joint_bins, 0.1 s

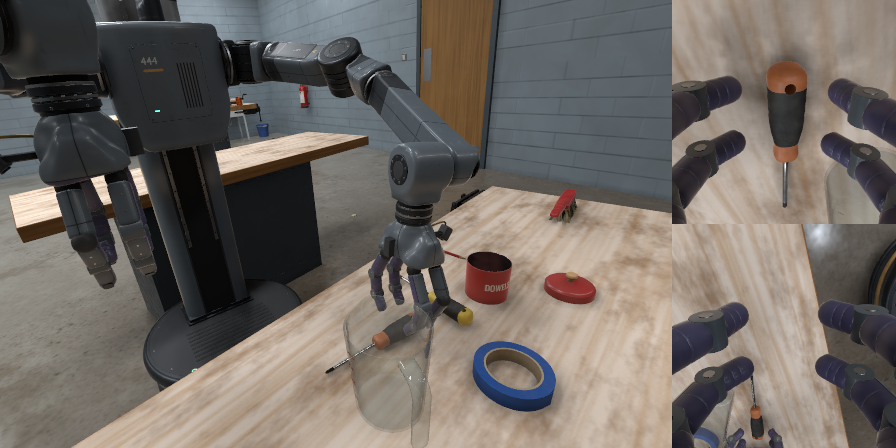R joints 95 48 -95 82 -87 89 38, 662 -210 266, 0 0 -100, -100 7 0, 48, tips 22 -33 176, 22 33 176, -22 33 176, -22 -34 176. L joints 86 22 -123 41 -59 64 7, 770 174 51, -1 -10 -99, 100 -8 0, 59, tips 22 39 176, 22 -39 176, -22 -39 176, -22 39 176. Torso joints 529. Camera 1136 -190 454, -78 49 -40, 56 82 -8

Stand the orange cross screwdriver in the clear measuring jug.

128 128 128 128 128 128 128 80 128 128 128 128 128 128 128 128 128 128 128 128 127 127 128 126 128 128 127 98 128 126 128 128 129 128 128 129 128 128 127 128 128
